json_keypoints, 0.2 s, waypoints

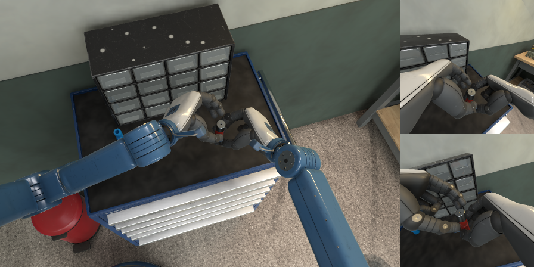R 710 160 1083, -45 56 -70, 80 61 -3, 16, tips 21 45 176, 35 82 178, 9 84 178, -14 61 79, -31 60 72. L 700 170 1151, 48 -40 -79, -65 -76 -2, 54, tips 22 -28 176, 34 -104 178, 10 -104 178, -14 -57 94, -30 -56 84. Camera 380 -92 1968, 29 30 -91, 72 -69 0
{"right": {"points": [764.3, 93.2, 1166.6, 695.7, 149.2, 1083.6, 724.7, 171.2, 1082.5], "thumb": [20.6, 45.3, 176.3], "index": [34.5, 81.6, 178.3], "middle": [9.3, 84.4, 178.0], "ring": [-14.0, 60.9, 79.0], "little": [-31.3, 59.7, 71.7]}, "left": {"points": [642.8, 217.7, 1244.9, 675.6, 142.1, 1150.1, 724.3, 198.2, 1151.3], "thumb": [21.6, -28.4, 176.3], "index": [33.8, -104.0, 177.8], "middle": [9.5, -103.9, 177.5], "ring": [-14.1, -57.1, 93.8], "little": [-30.3, -55.5, 83.9]}}

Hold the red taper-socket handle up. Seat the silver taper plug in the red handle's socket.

{"right": {"points": [765.6, 93.3, 1166.7, 702.2, 153.7, 1083.9, 719.6, 166.9, 1083.2], "thumb": [25.8, 84.1, 160.3], "index": [30.2, 61.0, 170.4], "middle": [7.8, 65.6, 169.7], "ring": [-14.3, 60.5, 79.4], "little": [-30.8, 59.7, 71.7]}, "left": {"points": [631.9, 227.1, 1263.7, 664.8, 151.6, 1168.9, 713.3, 207.8, 1170.0], "thumb": [21.7, -28.0, 176.4], "index": [34.0, -103.7, 177.5], "middle": [9.5, -104.0, 177.5], "ring": [-14.1, -57.3, 94.1], "little": [-29.9, -55.5, 84.0]}}
